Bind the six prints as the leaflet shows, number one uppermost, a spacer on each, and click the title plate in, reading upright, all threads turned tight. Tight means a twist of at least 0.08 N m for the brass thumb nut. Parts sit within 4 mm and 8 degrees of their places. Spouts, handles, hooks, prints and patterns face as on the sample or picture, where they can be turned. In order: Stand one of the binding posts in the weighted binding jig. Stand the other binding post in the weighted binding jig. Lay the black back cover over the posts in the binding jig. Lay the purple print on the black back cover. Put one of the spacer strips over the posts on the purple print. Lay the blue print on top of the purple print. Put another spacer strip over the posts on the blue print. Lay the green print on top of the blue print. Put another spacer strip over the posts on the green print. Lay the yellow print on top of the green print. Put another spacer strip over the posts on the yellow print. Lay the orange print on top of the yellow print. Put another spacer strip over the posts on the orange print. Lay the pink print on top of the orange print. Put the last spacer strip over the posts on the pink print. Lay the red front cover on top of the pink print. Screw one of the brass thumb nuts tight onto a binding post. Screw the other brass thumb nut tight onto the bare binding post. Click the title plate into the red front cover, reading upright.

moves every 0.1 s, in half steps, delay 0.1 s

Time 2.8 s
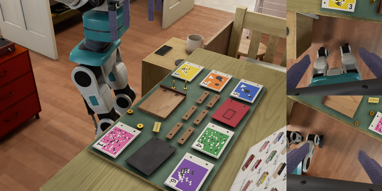C536 R479635539500600500470500405128e408582521 L516645613500600500470500405128e547588681

hold
B500500498
B500500492
B500500484
B500500475
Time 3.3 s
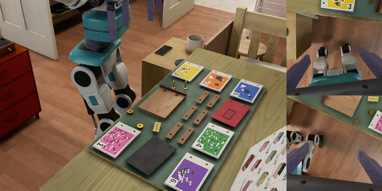C536 R477635538500600500468500405128e405582522 L516645612500600500468500405128e548588679

R499500499 B500500467
L499500499 B500500460
B500500453
B500500446
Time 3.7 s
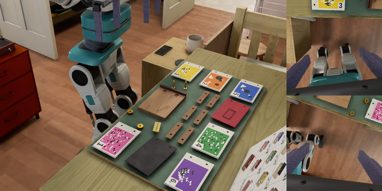C536 R464635535500600500457500410128e391583528 L511645603500600500457500410128e551588666

B500500441
R497500500 B500500436
B500500431
B500500426
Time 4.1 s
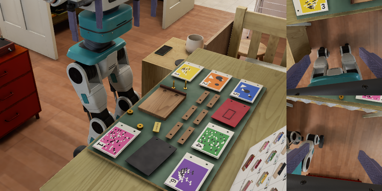C536 R442635534500600500440500420128e369583541 L502645592500600500440500420128e553588645

B500500423
B500500421
B500500420
L499500499 B500500419
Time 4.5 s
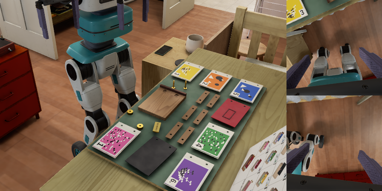C536 R416635539500600500422500437128e346583563 L488645580500600500422500437128e551588620

B500500419
L500500500 B500500419
B500500421
B500500424
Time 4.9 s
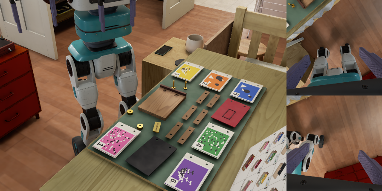C536 R390635550500600500409500458128e329583591 L470645572500600500409500458128e541588595

B500500428
B500500432
B500500437
B500500442
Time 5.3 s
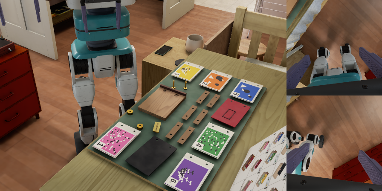C536 R372635564500600500402500478128e321583617 L454645568500600500402500478128e529588576

B500500448
B500500455
R501500499 B500500462
B500500469
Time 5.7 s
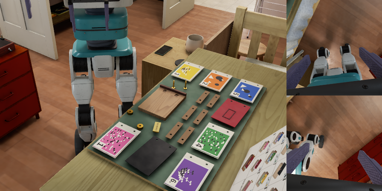C536 R361635575500600500400500492128e318583635 L443645568500600500400500493128e518588565

L503500500 B500500477
B500500486
R501500499 B500500494
B505500499
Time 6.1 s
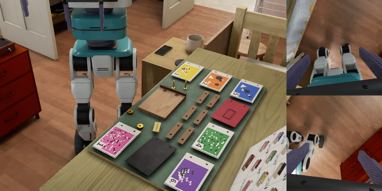C536 R358635579500600500400500497128e318583641 L440645568500600500400500497128e514588562

B514500500
B526500500
B537500500
B547500500
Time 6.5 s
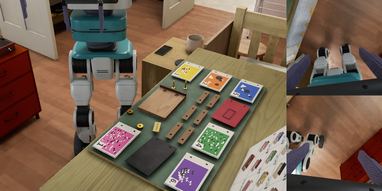C536 R358634569500600500400500497128e318582631 L440645558500600500400500497128e515588551

B555500500
B560500500
B563500501
B564500501
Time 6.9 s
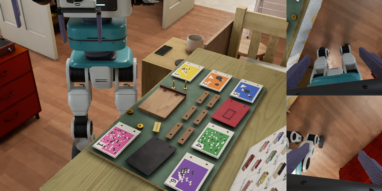C536 R359635543500600500400500497128e319582605 L441645532500600500400500497128e515588525

B563500500
B560500500
B554500500
B547500500
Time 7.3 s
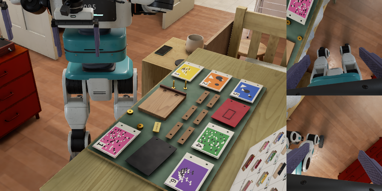C536 R360635516500600500400500497128e320582578 L442645505500600500400500497128e516588499

B538500500
B528500500
B516500500
B505500501
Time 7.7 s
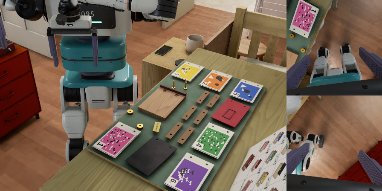C536 R360635503500600500400500497128e320582566 L442645492500600500400500497128e516588487

B500500506
B499500515
B500500525
B500500534
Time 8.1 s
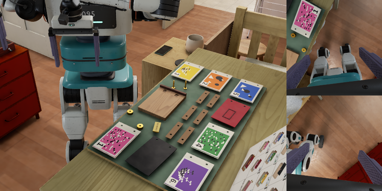C536 R362635500500600500400500494128e320582562 L444645492500600500400500494128e518588487

R501500499 B500500542
L501500501 B500500550
B501500557
R501500499 L501500499 B501500563
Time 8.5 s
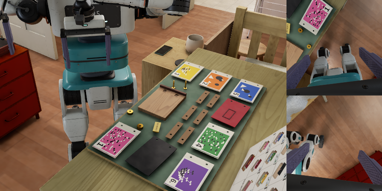C536 R374635487500600500402500478128e323582540 L457645492500600500402500478128e531588500

B500500568
B500500573
B500500577
L501500501 B500500579
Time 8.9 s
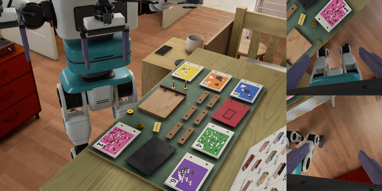C536 R394635472500600500410500457128e333582513 L474645496500600500410500457128e544588520

B500500579
R501500501 B500500579
B500500578
B500500576
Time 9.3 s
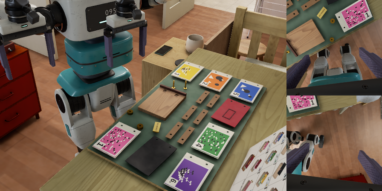C536 R419635462500600500423500436128e350582486 L491645504500600500423500436128e553588545

B500500573
B500500569
B500500563
B500500556
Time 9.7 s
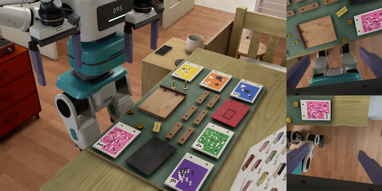C536 R443635458500600500438500421128e370582467 L503645515500600500438500421128e556588568

L499500499 B500500549
R499500499 B500500542
B500500533
B500500524
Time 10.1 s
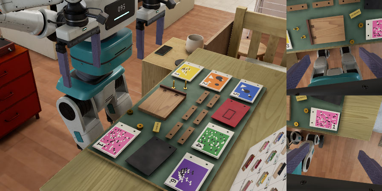C536 R457635458500600500449500414128e383582457 L510645522500600500449500414128e555588582

R497500500 B500500515
L499500499
hold
hold
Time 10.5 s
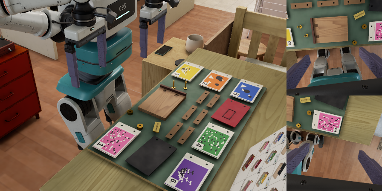C536 R460635459500600500451500413128e386582456 L511645524500600500451500413128e554588584

hold
hold
B500500496
B500500485
B501500475
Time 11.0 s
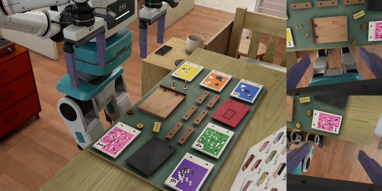C536 R459635459500600500451500413128e386582456 L510645523500600500450500413128e554588584

L499500499 B501500475
R499500499 B501500486
R500500500
hold
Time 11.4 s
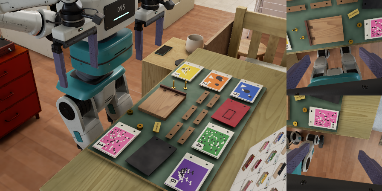C536 R452635458500600500446500416128e379583460 L508645519500600500446500416128e555588577

hold
R500500500
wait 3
R500500500500502500500
R503502497503506497500
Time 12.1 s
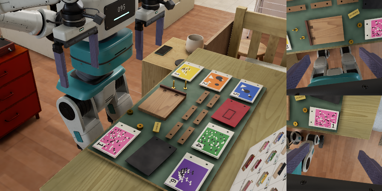C536 R453635458500600500446500416128e379582460 L508645519500600500446500416128e555588577

R505506494504510496500
R507508493507516493500
R511512491510520492500e494532486
R514514488511524491500e496540480
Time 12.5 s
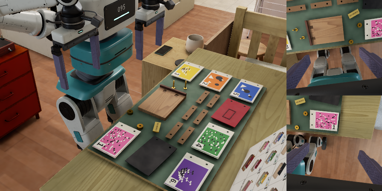C536 R454636457504600503439505421128e378585459 L508645519500600500446500416128e555588577

R518518486515530489500e495544482
R522522488518534489500e500546482
R529526489519534490500e504552477
R535528488521536492500e513552474
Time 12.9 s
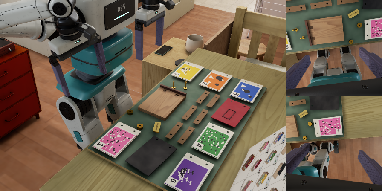C536 R457640454513598513424518437128e377595455 L508645519500600500446500416128e556588577

R541532491524538495500e518556471
R546534493524538497500e527558467
R552536499524536500500e536554466
R560538503524536503500e541546467
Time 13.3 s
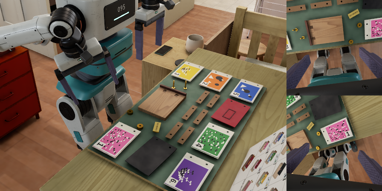C536 R468648452524594526410531469128e383610447 L508645519500600500446500416128e555588577

R564538507523534507500e551542468
R566538511522532512500e559536467 Le500500500
R567538515519530515500e565526467
R569534516514530518500e569516471
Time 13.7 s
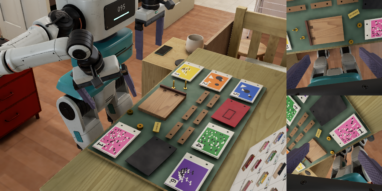C536 R482656454525590536404528498128e396618439 L508645519500600500446500416128e556588577

R566536516508530521500e572508474
R562534515503528521500e571496478
R557530511498526523500e571486481
R553526507494526522500e570478485
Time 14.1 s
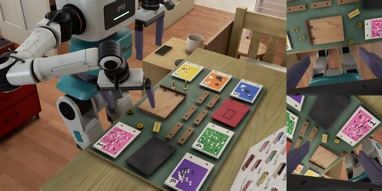C536 R496664457518591537403511521128e413618434 L508645519500600500446500416128e555588577

R547526502490528520500e566470492 Le499496501
R538524497485528519500e556464497
R533518490482526516500e558462501
R529512483481524515500e553458504
